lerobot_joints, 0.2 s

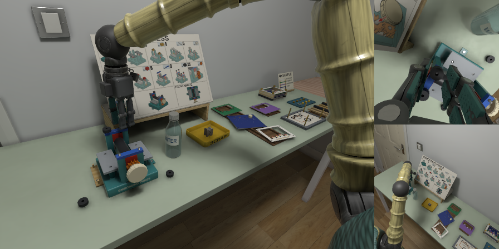R joints 157 9 5 93 -11 -65 120, 752 -257 157, 0 1 -100, -91 41 0, 32. Torso joints 396. Base. Camera 395 201 458, 25 -83 -49, -95 -32 5
{"j1.pos": 157.4, "j2.pos": 9.0, "j3.pos": 5.3, "j4.pos": 92.9, "j5.pos": -11.1, "j6.pos": -65.3, "j7.pos": 120.5, "grip.pos": 28, "t1.pos": 396.3, "forward.pos": 0.0, "left.pos": 0.0, "turn_left.pos": 0.0}

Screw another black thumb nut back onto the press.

{"j1.pos": 157.5, "j2.pos": 10.7, "j3.pos": 9.1, "j4.pos": 91.3, "j5.pos": -14.0, "j6.pos": -68.1, "j7.pos": 110.1, "grip.pos": 34, "t1.pos": 396.3, "forward.pos": -0.1, "left.pos": 0.0, "turn_left.pos": 0.0}
